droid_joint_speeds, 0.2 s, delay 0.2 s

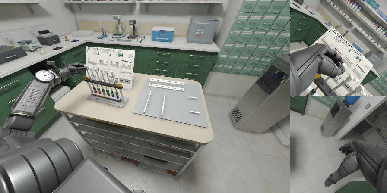R joints 4 124 5 133 83 -64 82, 415 -339 1111, 0 0 -100, 88 -48 0, 81, tips 13 -10 103, 18 89 104, 3 90 105, -11 90 102, -24 88 86. L joints 150 119 -124 79 113 -37 36, 439 669 1101, 85 -51 -14, -51 -86 4, 7, tips 13 -28 104, 20 -47 106, 5 -48 105, -8 -34 50, -17 -32 46. Torso joints 718. Base. Head 31 42. Camera 123 45 1395, 63 39 -67, 52 -85 0

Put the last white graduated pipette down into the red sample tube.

[0.00, 0.00, 0.00, 0.00, 0.00, 0.00, 0.00, 0.00, 0.000, 0.000, 0.000, 0.000, 0.000, 0.000, 0.000, 0.000, 0.000, 0.000, 0.000, 0.000, 0.000, 0.000, 0.000, 0.00, 0.00, 0.00, 0.00, 0.00, 0.00, 0.00, 1.00, 0.000, 0.000, 0.000, 0.000, 0.000, 0.000, 0.000, 0.000, 0.000, 0.000, 0.000, 0.000, 0.000, 0.000, 0.000, 0.000, 0.000, 0.000, 0.00, 0.00, 0.00]
